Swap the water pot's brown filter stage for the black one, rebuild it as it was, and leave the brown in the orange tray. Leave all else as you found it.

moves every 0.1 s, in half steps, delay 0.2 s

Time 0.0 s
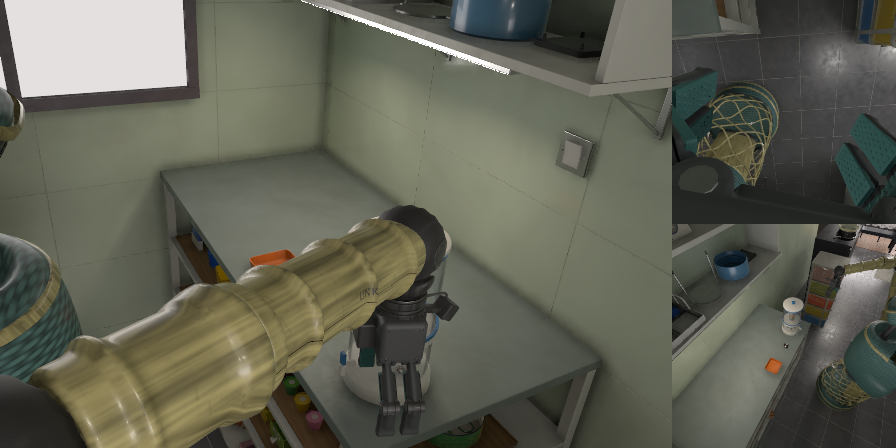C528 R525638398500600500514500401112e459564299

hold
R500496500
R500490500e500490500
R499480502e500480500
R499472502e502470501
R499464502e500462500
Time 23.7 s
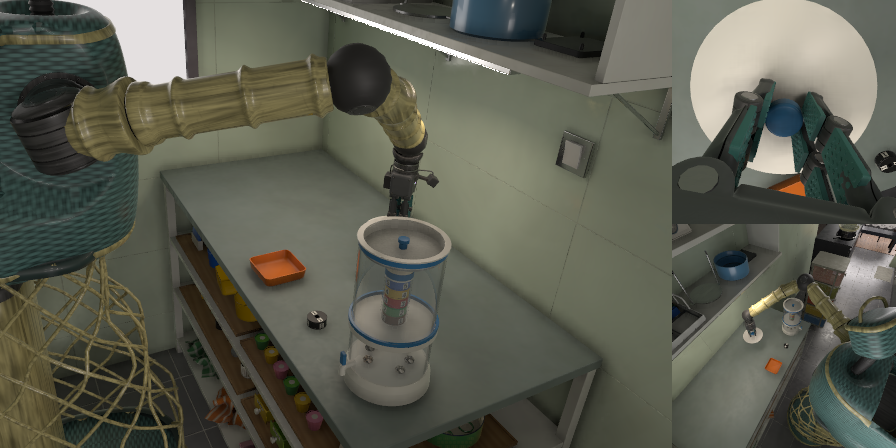C528 R554679599499600499469499405028e513562501

R562580545e506586570
R546586532
R527586517
R512570503
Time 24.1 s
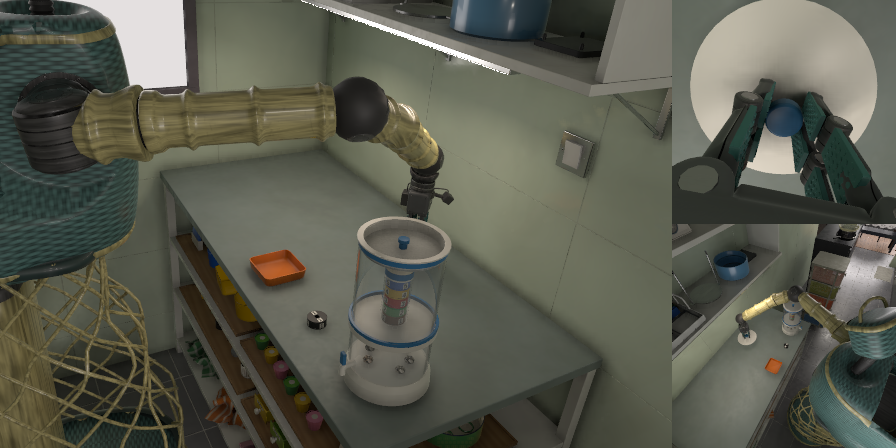C528 R568696610499600499469499405028e515580517

R504546500
R502520498e500518496
R500508498500500500522e500510494
R502502498
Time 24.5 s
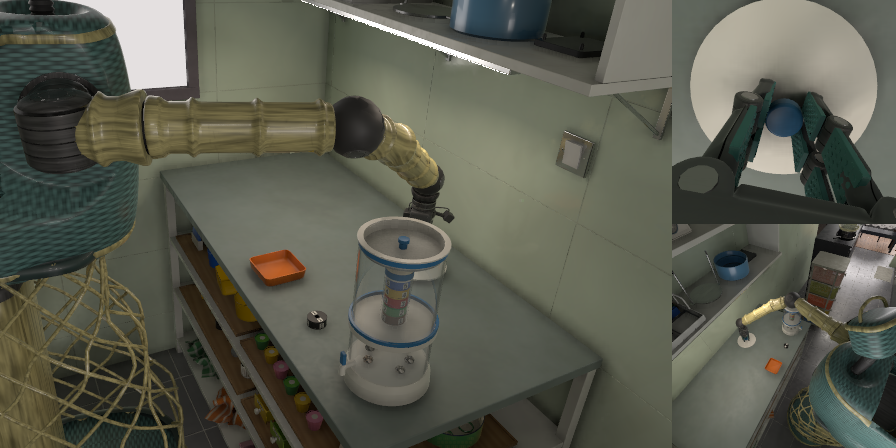C528 R570709611500600500469500405028e515591524

hold
hold
hold
hold
hold
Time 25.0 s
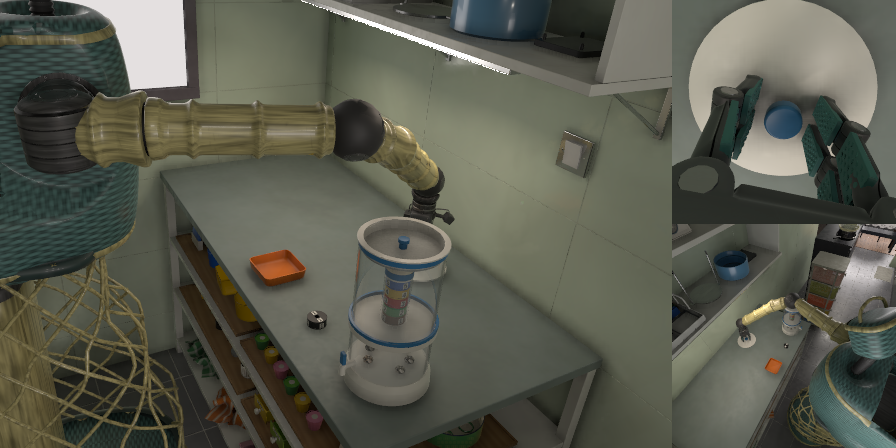C528 R570709611500600500469500405050e515592524

hold
R500500498
hold
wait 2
R500476500
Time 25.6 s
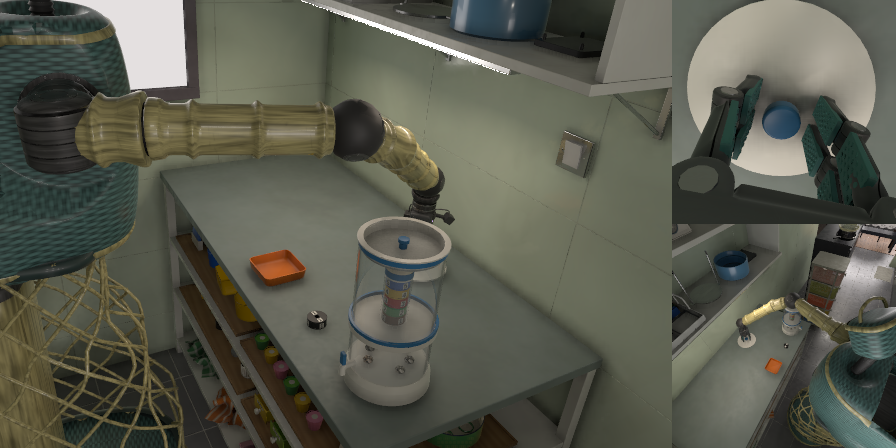C528 R570710610500600500469500405050e515592523

R498452498500500500488
R487426485e502442466
R472416469500500500500e503432444
R459416454
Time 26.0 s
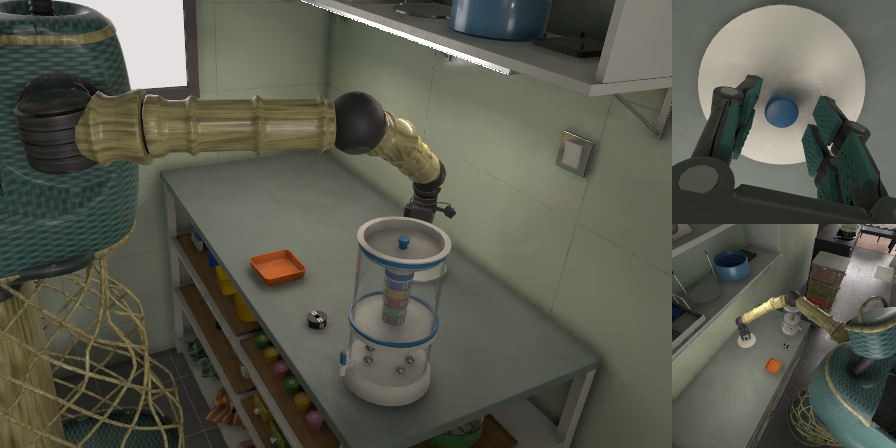C528 R570703610500600500469500405046e515588522

R449424443
R445426437e492426418
R442426435e487432415
R444426433e481432413
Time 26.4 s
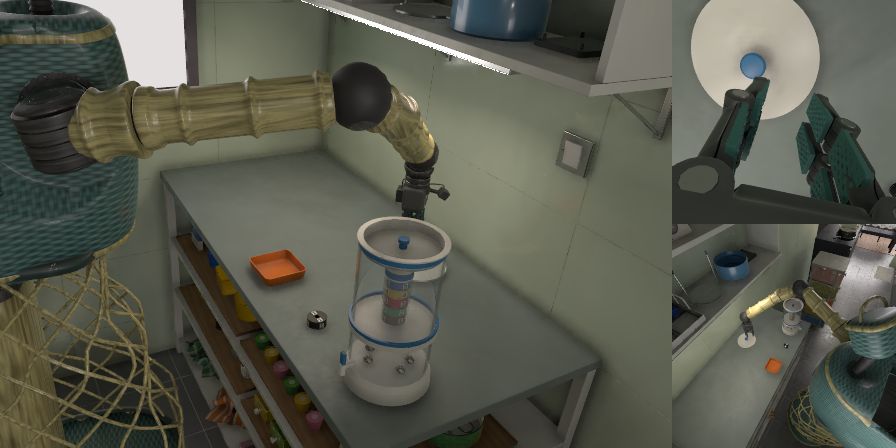C528 R561685600501600500469500405038e515571508

R448426431e478436417
R452426430e476444417
R456426428
R462424426
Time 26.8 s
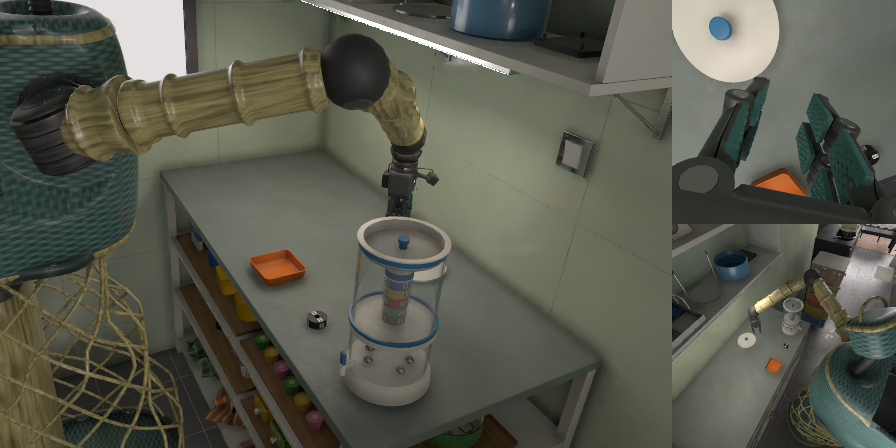C528 R549670585501600501469501405038e511556490

R466424424e463456414
R468424426e461464410
R468424424e457466410
R472422423e453468412
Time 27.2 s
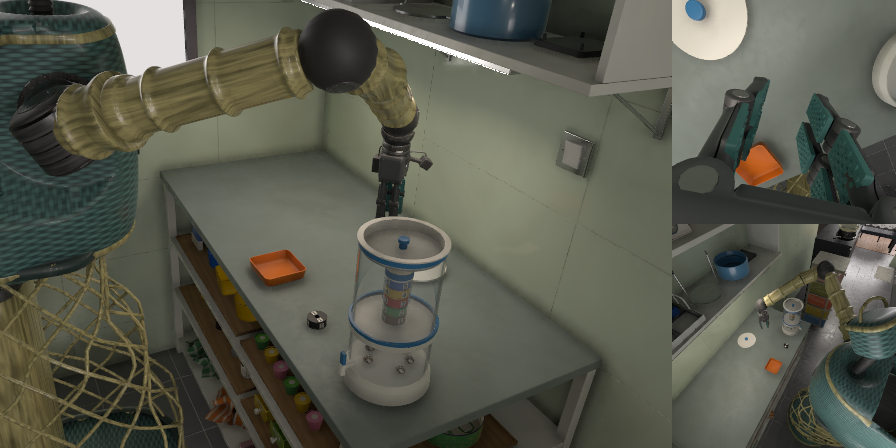C528 R541653569501600500469501405038e503545471

R476422421e451474412
R484422419e449480413
R490426416e449488415
R495436410e447498415
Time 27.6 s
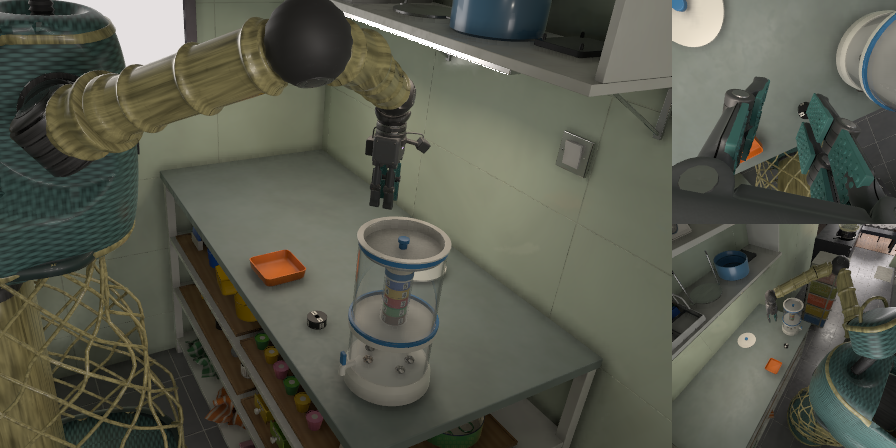C528 R535637553501600501469501405038e493538451

R501448404e447508415
R508466395e449520415
R514480391e452530418
R518492389e452538420
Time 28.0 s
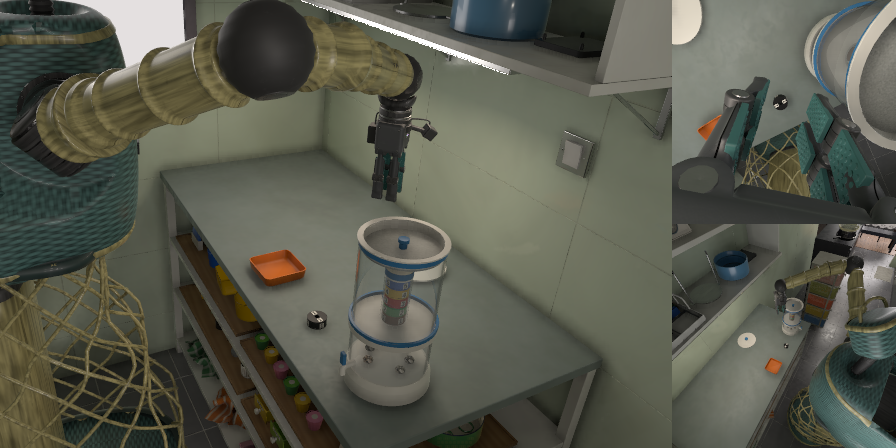C528 R535624533500600501469501405038e482538432

R520496391e454542426
R519498399e459540436
R515498411e463536448
R511504439e474528465
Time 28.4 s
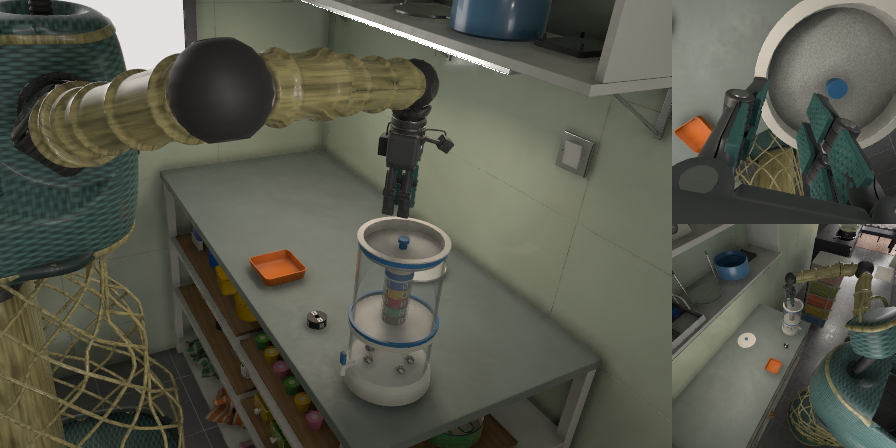C528 R539622510500600501469501405038e471546415

R508508464
R505506484
hold
hold
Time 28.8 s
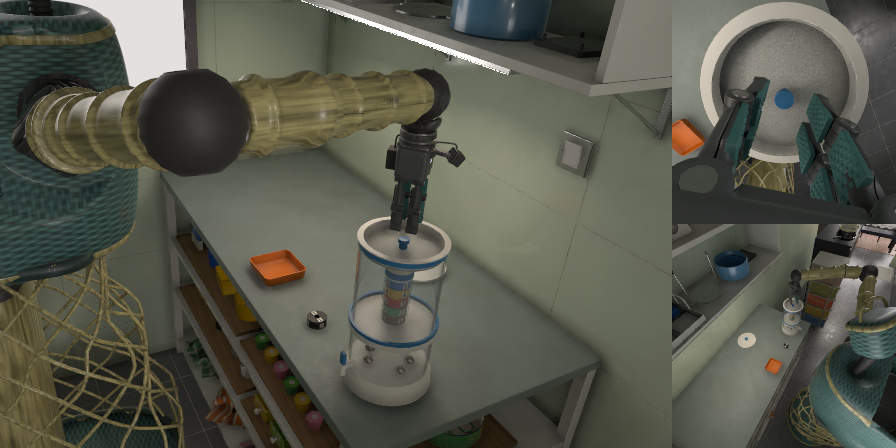C528 R541623498500600501469501405038e465552406

hold
hold
R498500502
hold
R498498504
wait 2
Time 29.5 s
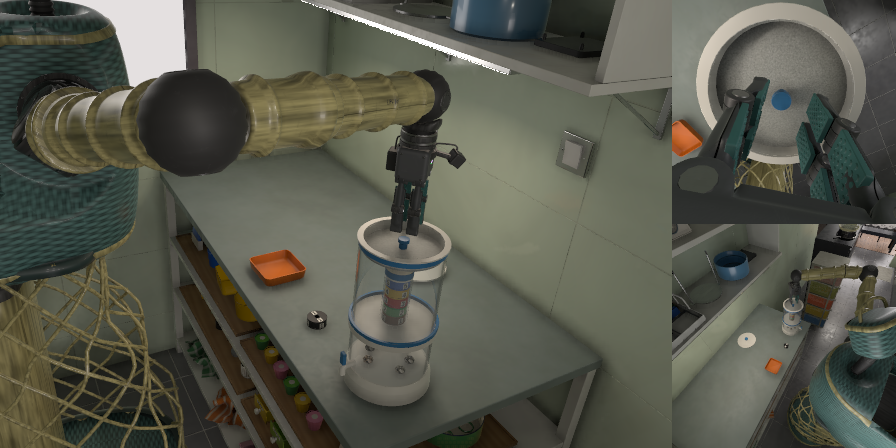C528 R541623498500600500469500405038e465552406

R498500500
R498502500
R498512502
R498524502
